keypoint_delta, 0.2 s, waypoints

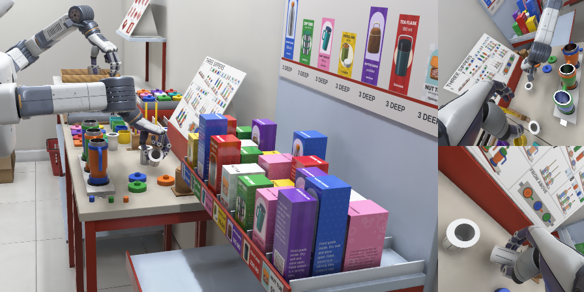R -191 556 1661, 12 98 -15, 95 -7 29, 32, tips 15 22 124, 24 68 126, 7 69 125, -10 41 57, -22 41 51. L -405 309 1854, 0 100 0, -93 0 37, 58, tips 15 -10 125, 24 -83 125, 6 -83 126, -10 -40 66, -21 -39 60. Base. Camera 1471, 1 29 96, 100 -5 0

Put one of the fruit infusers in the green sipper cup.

R502503514536490471507491470t502515497i499493499m500493498r501499501l501499501 L500499499496501502505501498t500500500i500500500m500500500r500500500l501500500 B500500500
